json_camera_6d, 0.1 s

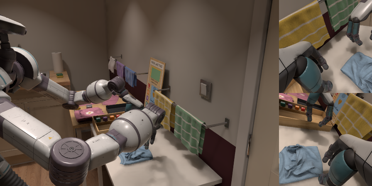R 45 260 1227, -12 93 35, 25 -31 92, 35, tips 22 30 153, 30 86 155, 6 86 155. L -26 172 1418, 0 99 14, -100 -1 6, 36, tips 21 -30 153, 29 -86 155, 6 -86 155. Base. Camera 1543, -1 -95 -31
{"right": {"position": [0.045, 0.260, 1.227], "rotation": [-0.962, -0.192, 0.196, 0.249, -0.309, 0.918], "gripper": 0.035, "thumb": [0.022, 0.030, 0.153], "index": [0.030, 0.086, 0.155], "middle": [0.006, 0.086, 0.155]}, "left": {"position": [-0.026, 0.172, 1.418], "rotation": [-0.062, 0.142, -0.988, -0.998, -0.012, 0.061], "gripper": 0.036, "thumb": [0.021, -0.030, 0.153], "index": [0.029, -0.086, 0.155], "middle": [0.006, -0.086, 0.155]}, "base": [0.000, 0.000, 0.000]}

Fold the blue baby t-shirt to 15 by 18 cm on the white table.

{"right": {"position": [0.051, 0.261, 1.226], "rotation": [-0.909, -0.252, 0.331, 0.398, -0.292, 0.870], "gripper": 0.036, "thumb": [0.022, 0.030, 0.153], "index": [0.030, 0.086, 0.155], "middle": [0.006, 0.086, 0.155]}, "left": {"position": [-0.022, 0.176, 1.417], "rotation": [-0.056, 0.134, -0.989, -0.998, -0.012, 0.055], "gripper": 0.036, "thumb": [0.022, -0.030, 0.153], "index": [0.029, -0.086, 0.155], "middle": [0.006, -0.086, 0.155]}, "base": [0.000, 0.000, 0.000]}
